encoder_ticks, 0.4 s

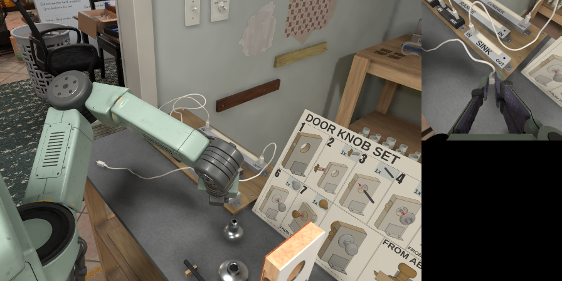R joints -61 115 73 134 90 101 -119, 628 20 99, 39 39 -83, 70 -71 0, 12. Torso joints 566. Base. Camera 220 -404 659, 55 62 -56, 77 -64 4
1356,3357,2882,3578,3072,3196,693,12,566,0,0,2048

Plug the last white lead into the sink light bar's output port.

1392,3348,2974,3631,3308,3198,707,0,567,0,0,2048
